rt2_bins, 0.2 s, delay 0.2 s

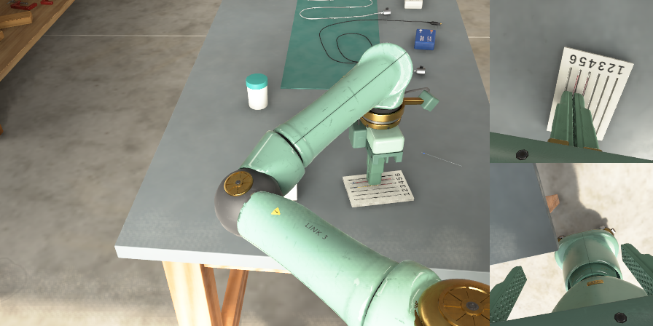R 410 32 152, 0 0 -100, 0 -100 0, 110. L 551 306 18, 0 0 -100, -97 -24 0, 1. Camera -182 370 657, 75 16 -64, 15 -99 -7

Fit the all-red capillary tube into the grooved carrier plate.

0 128 128 128 128 128 128 0 128 128 129 128 128 128 245
